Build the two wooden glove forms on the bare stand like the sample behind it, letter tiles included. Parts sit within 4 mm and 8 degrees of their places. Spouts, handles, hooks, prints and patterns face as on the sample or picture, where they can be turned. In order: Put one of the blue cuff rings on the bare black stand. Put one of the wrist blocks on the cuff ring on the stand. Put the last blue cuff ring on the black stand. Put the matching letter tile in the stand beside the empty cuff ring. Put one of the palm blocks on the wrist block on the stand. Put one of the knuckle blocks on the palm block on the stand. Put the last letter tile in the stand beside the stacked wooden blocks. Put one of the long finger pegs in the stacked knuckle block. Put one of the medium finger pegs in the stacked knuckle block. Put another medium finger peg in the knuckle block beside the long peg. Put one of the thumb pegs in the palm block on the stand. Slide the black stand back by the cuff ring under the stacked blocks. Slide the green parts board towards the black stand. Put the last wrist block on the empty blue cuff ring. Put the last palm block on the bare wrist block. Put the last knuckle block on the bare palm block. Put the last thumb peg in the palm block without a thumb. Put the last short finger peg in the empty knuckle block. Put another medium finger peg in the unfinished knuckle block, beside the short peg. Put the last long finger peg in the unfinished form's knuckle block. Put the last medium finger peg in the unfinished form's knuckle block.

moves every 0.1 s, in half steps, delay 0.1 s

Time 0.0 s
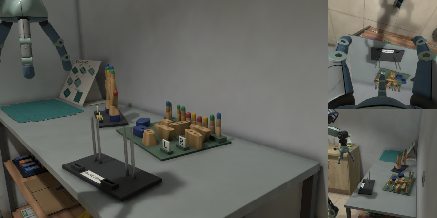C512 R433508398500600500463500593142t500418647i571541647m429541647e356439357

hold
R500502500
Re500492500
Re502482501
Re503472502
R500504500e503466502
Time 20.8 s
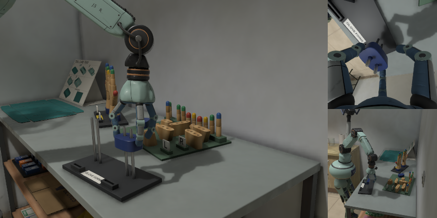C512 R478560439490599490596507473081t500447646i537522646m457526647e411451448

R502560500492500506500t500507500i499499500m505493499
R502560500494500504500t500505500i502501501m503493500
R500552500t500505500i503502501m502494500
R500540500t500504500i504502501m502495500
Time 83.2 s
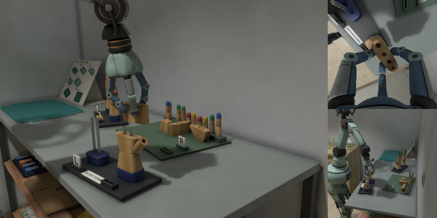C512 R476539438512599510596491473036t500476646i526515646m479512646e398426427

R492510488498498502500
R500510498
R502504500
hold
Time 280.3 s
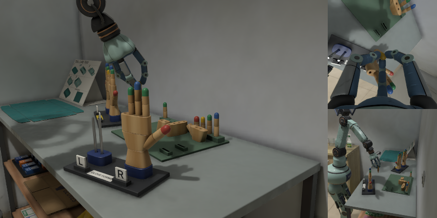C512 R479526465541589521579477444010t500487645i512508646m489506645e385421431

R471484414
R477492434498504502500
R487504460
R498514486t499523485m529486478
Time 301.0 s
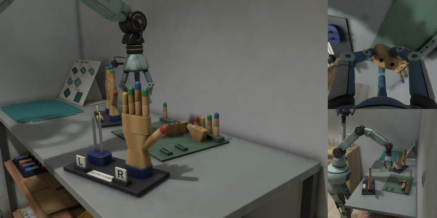C512 R474544507502600501582498558041t500473645i525513646m474513646e410444459

R483488470496464502500
R483490468498462504500
R485490468498462504500m513497496
R485492468498462504500
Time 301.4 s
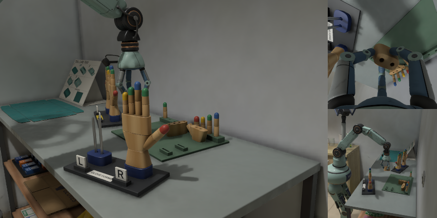C512 R471542501500600500565500576041t500473645i525513646m474513646e407440456

R483492470498464502500
R483492470498464502500
R483492468498462504500
R483496468498462504500
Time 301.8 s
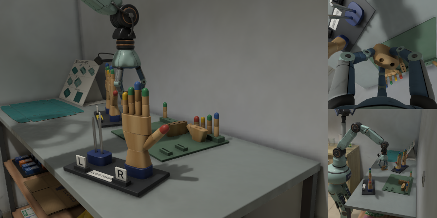C512 R467540494498600498538502593041t500473645i525513646m474514646e405436452

R483496470498464504500
R483496470498464504500i488497497
R483496468498462502500
R485498468498464502500
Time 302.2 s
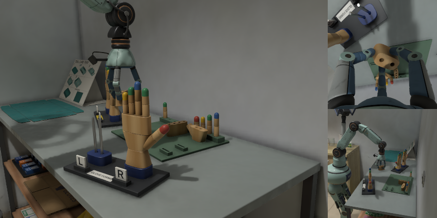C512 R463539487497600496510504599041t500473645i525513646m474514646e402433449

R485500470498464504500i487497496m512496496
R483500470498462506500
R483500470498462504500
R483498468498464504500
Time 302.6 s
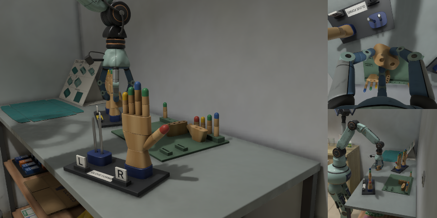C512 R459539480495600494481505598041t500473645i525513646m474514646e399431446

R483498468500464504500m513496496
R483500470500464504500
R483500470500462506500
R483500470498462506500
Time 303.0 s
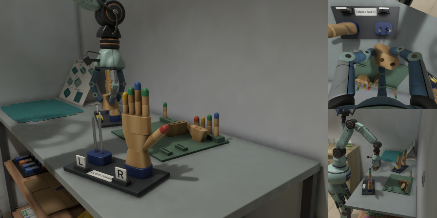C512 R456539473494600492454504589041t500473645i525513646m474514646e396428443

R483500468498464504500
R483500468500464504500
R485500470500464506500
R486502472500464506500
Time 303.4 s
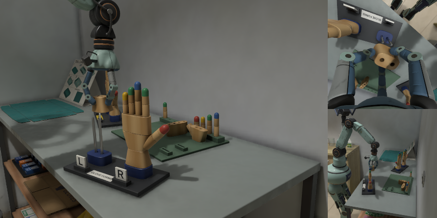C512 R452539466493599490431502572041t500473645i525513646m474514646e394426440

R486504474500470506500
R492510484500482504500
R496514494500492500500
R500512498
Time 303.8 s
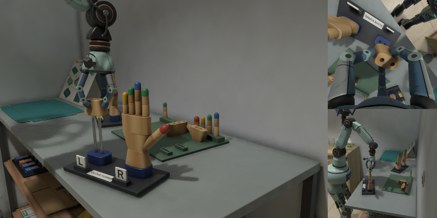C512 R450541462492599489419500558041t500473645i525513646m474514646e393425438

R500504500500500500500
hold
hold
hold
R500502502500504504500
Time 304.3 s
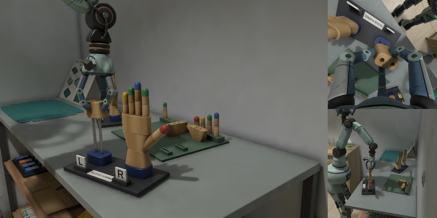C512 R450542461492599489418500558041t500473645i525513646m474514646e393425438

R498506502500506506500
R498512502t500503499
R498512500500502502500
R500512500
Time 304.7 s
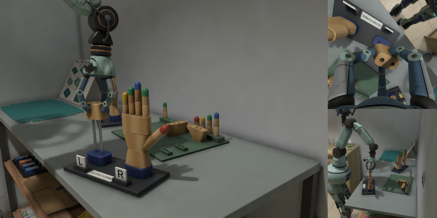C512 R449544462489599489420498560041t500473645i525513646m474514646e395426439

R500512500i487497495
R500508500
hold
Rt500503500m514497495
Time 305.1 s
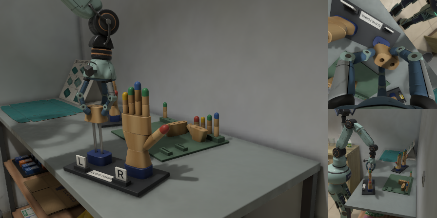C512 R449546462488599489420497560041t500473645i525513646m473514646e396427440

Ri488497496
R500502500
R500516500t500503499
R500534500
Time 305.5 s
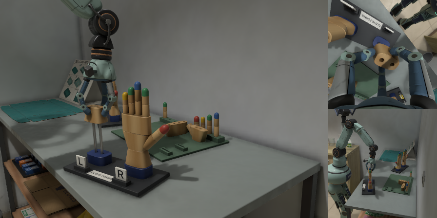C512 R449546462489599489420497560041t500473646i525513646m474514646e396427440

R500550500
R500562500
R500568500
R500566500
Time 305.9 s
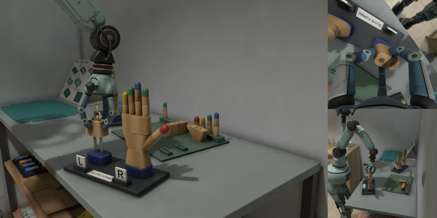C512 R449558462488599489420497560041t500473646i525513646m474514646e402431443

R500556500
R500544502
R500530500m514496495
R500518500
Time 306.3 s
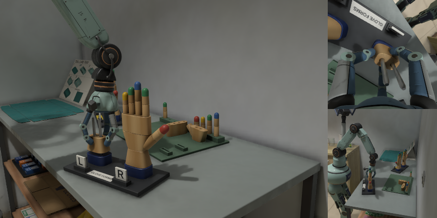C512 R449569462488599489420497560041t500473646i525513646m474514646e409437446

R500508500
hold
hold
Rt500501499i494499498m507498498
Rt500500501i500500501m501500500
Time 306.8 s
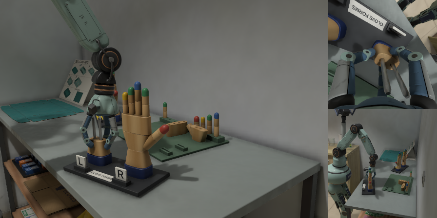C512 R449571462489599489420497560041t500473646i525513646m474514646e411438447

Rt500498500i502501500m498501500
Rt500496500i503502500m496502500
Rt500493500i504503500m495503500
Ri504504500
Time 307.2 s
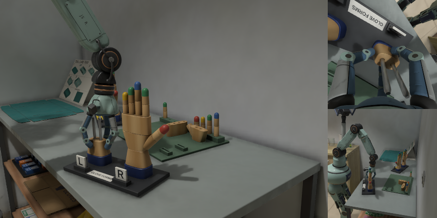C512 R449571462489599489420497560045t500471646i527514646m472515646e411438447

Rt500496501m499502500
hold
R500492500
R502476502t500499500
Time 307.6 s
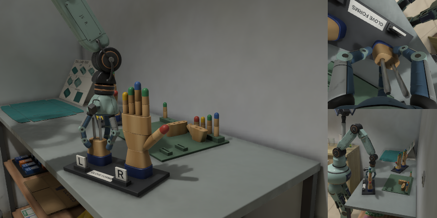C512 R449571462488599489420497560055t500465646i531518647m469518647e411438447

R502458504
R502442504
R504432504
R504428504
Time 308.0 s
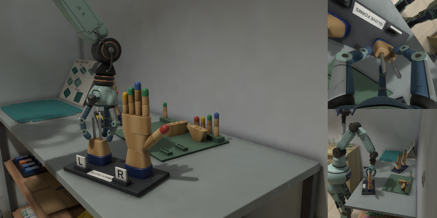C512 R450563462489599489420497560056t500464647i531518647m469518647e406434445

R504430504
R504430504
R510442506498510498500t500488500i510506500m490506500
R522462514498524496500t500476500i521512500m479512500
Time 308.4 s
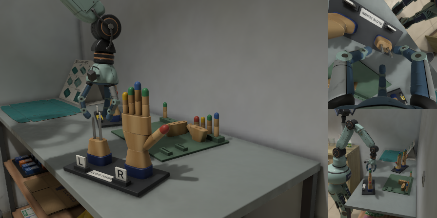C512 R451547463489599489420497560056t500464646i531518647m469518647e398428441

R530482517498532496500t500466500i530517500m470517500
R532490519498536494500t500474500m476514500
R532494519500538494500t500484499i514508499
R530496519500536494500
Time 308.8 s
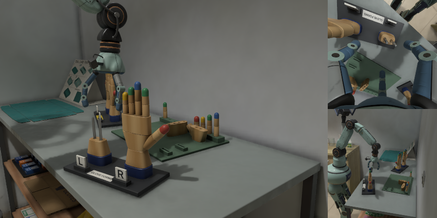C512 R455541466490599490433501574108t500437647i554531648m447531648e398429441

R532498517500536494500t500498500
R532498517500536494500
R532498519500536494500t500501500
R530500519500536494500
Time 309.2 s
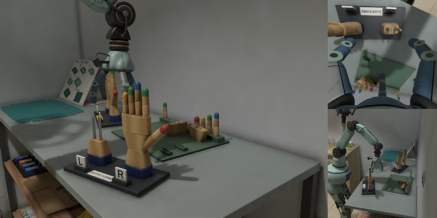C512 R462540470492599492456503590128t500427647i562536647m438536647e402431443

R530500519500536494500
R532500517502536494500
R532500517502538494500
R530500519502536496500
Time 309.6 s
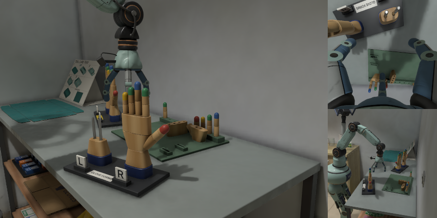C512 R470540475494600495487505599128t500428646i562536647m438536647e406434445

R530502519502536496500
R532504519502536494500
R530506517504536494500
R530504517506536494500
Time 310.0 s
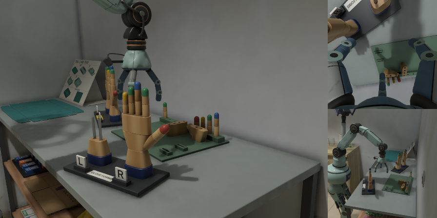C512 R477541479497600497515504599128t500428646i562536647m438536647e410438447

R530506517506536496500
R530506517506536496500
R530508517506536494500
R530508517506536494500
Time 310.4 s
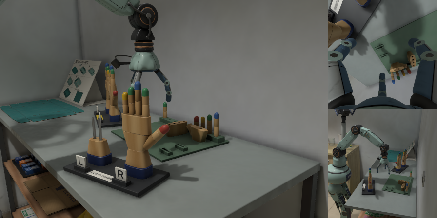C512 R484542483500600501542499591128t500428646i562536647m438536647e414441448

R530510517508536496500
R530510517510534496500
R530510517510534496500
R530512517510534496500
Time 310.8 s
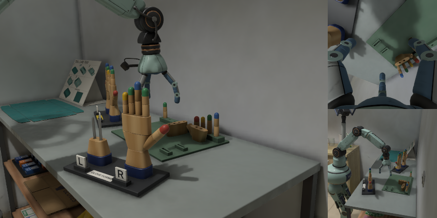C512 R491544487504600507565492576128t500428646i562536647m438536647e417444449

R530514517512536496500
R530512517512536498500
R528514518512534498500
R530514517514534498500
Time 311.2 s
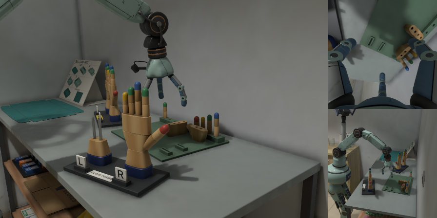C512 R498547491509599513582486555128t500428646i562536647m438536647e420448450

R528516518514534498500
R528516518516532498500
R528518516516532498500
R528520516516534500500
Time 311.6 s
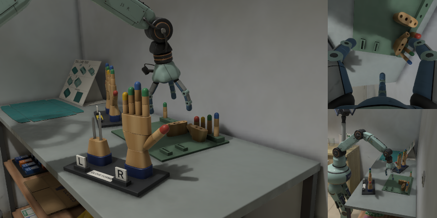C512 R504550495514597520593480530128t500428646i562536647m438536647e424451451

R528518518518534500500
R530518517518532500500
R530518515520532500500
R528520516520532502500
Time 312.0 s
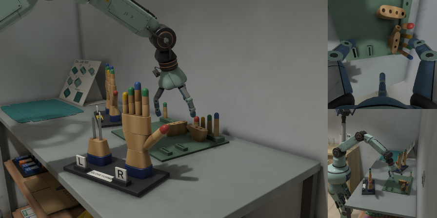C512 R511554499521594528597478503128t500428646i562536647m438536647e427456451

R528520516520530502500
R528520518520530502500
R528518518520530504500
R528518518522530506500
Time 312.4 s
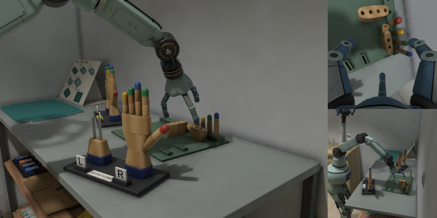C512 R517558503527589536595481476128t500428646i562536647m438536647e430460451

R528520518522530506500
R528520518522528504500
R528520516522526506500
R528520516520524506500
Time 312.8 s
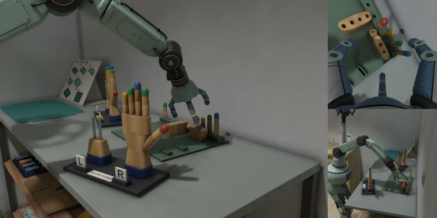C512 R524562507532584544588491453128t500428646i562536647m438536647e434466452

R522520516514518504500
R514518514508510502500
R506512508
hold
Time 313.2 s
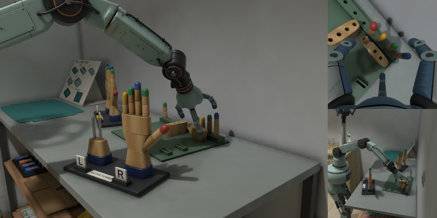C512 R529567511535580548581500441128t500428646i562536647m438536647e436472453

hold
hold
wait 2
R506514508
R512528516
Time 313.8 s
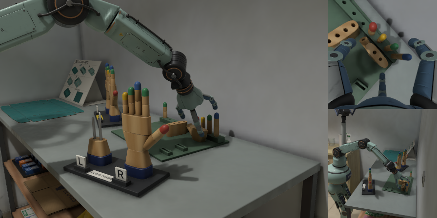C512 R529567511536580548581500441128t500428646i562536647m438536647e437473453

R514534520
R514532520
R510526516
R506518512
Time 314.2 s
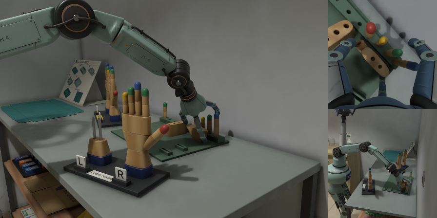C512 R532575515535580548581500441128t500428646i562536647m438536647e439481455

R504508506
hold
hold
Rt500505500i495498500m504497500
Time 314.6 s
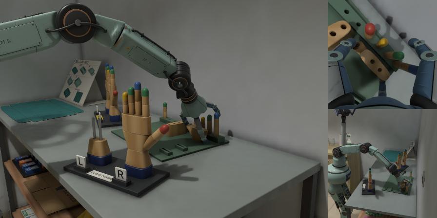C512 R533576516536580548581499441128t500428646i562536647m438536647e440484456

Rm508495500
Ri495498500m504497500
Rt500498500i496497500m504498500
R500500500t500499500i498498500m501499500
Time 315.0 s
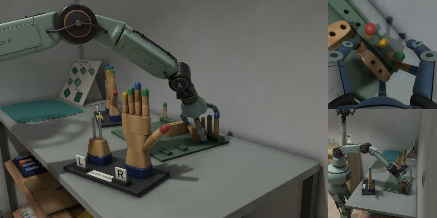C512 R533576516536580548581500441117t500432646i557534646m443533647e440485456

Rt500503501i494496501m506496501
Rt500510501i488493501m512493501
Rt500511501i487493501m513492501
Rt500512501i489494500m513491500
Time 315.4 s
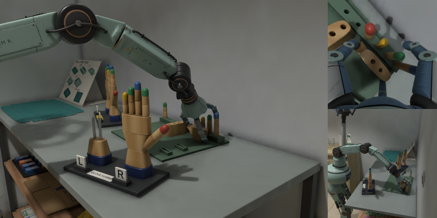C512 R533576516536580548581500441107t500434647i549528647m448532647e440485456

Rt500512500i493496499m511490499
Rt500509500i499499499m507491499
Rt500506500i503502500m504491500
Rt500504500i506503500m502492500
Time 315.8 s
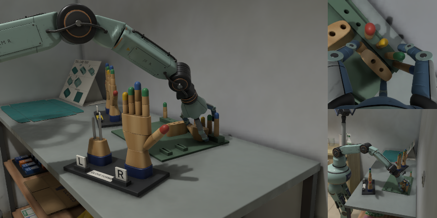C512 R533576516536580548581500441099t500436647i542524647m450534647e440485456

R500496500t500503500i507504500m501493500
R500484500t500503500m501494500
R498470500500498500500t500503500i504503500m501495500
R490450494t500502501i503502500m502496501
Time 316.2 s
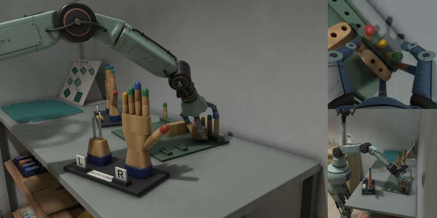C512 R533575516536580548581500441106t500435646i548528647m447532646e440484456

R476436484500496500500m502497501
R454434473498492500500i502501500
R433440461498490502500t500502500m503498500
R419452455498488502500
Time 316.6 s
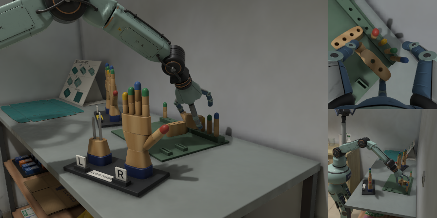C512 R525561512534580549583499445109t500434647i551529647m446532647e435470453

R415464451498488502500
R413468449498486502500
R413470449500486502500
R411472450500486502500
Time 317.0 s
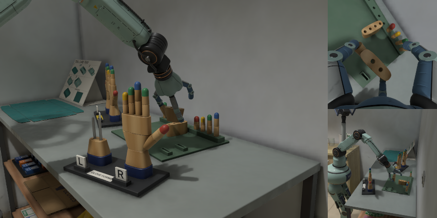C512 R507553502529581552588499453109t500434646i551530647m447532646e425451447

R411474448498486502500
R411474450498486502500
R411474450500486502500
R413474449500486502500
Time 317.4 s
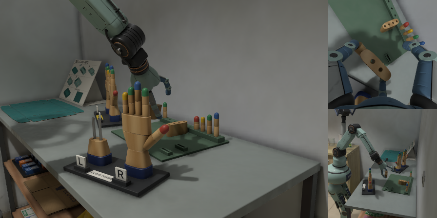C512 R487547491524581554592499462109t500434646i551530647m447532646e413437440

R413472449500486502500
R413472449500486502500
R411474450500484502500
R413474449500484502500
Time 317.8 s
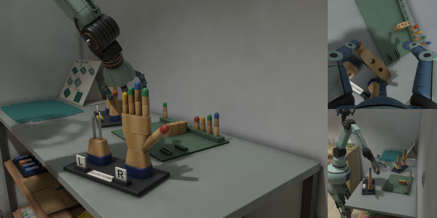C512 R468540479518580557596499471109t500434646i551530647m447532646e400427433

R417476453500486502500
R429482461500490502500
R445490469500492502500
R472502482500494502500
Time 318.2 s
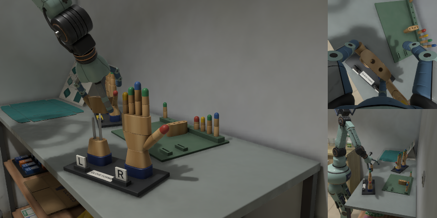C512 R451536470513580559598499479109t500434646i551530647m447532646e386421427

R492512494
R500512498
R500504500
hold
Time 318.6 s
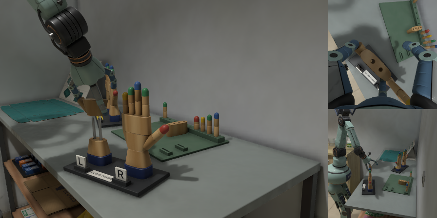C512 R449537469511580559598500481109t500434646i551530647m447532646e385421426

hold
hold
R500502496504504500500
R500504494510506500500
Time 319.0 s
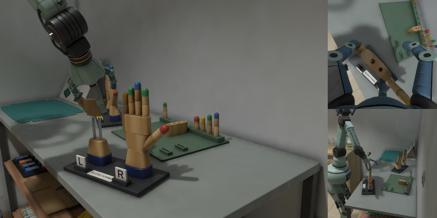C512 R449537469511580559598500481109t500434646i551530647m447532646e385421427

R500506494510506500500
R502506496506504500500
R500508498504502500500
R500510500
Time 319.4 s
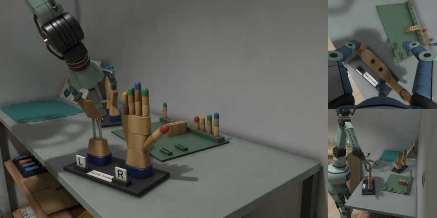C512 R449539468514576563597501477109t500434646i551530647m447532646e387421426

R500512500
R500510500
R500506500
hold
